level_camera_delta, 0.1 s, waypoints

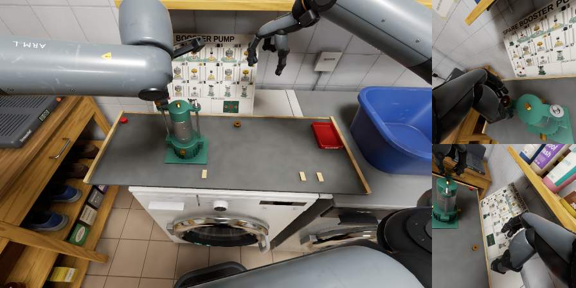R 139 268 499, 1 100 0, -74 1 68, 67, tips 16 5 124, 27 88 125, 6 89 125, -13 41 67. L -150 305 393, 1 100 0, 60 0 -80, 34, tips 17 -22 124, 26 -72 125, 6 -72 125, -13 -40 67. Base. Head -12 52. Camera 545, 0 78 62, 100 0 0

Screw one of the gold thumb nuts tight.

R501501500500500500501t500499500i500500500m500500500r500500500 L501500500500500500496t500497500i500504500m500503500r500500498 B500500500 E496499
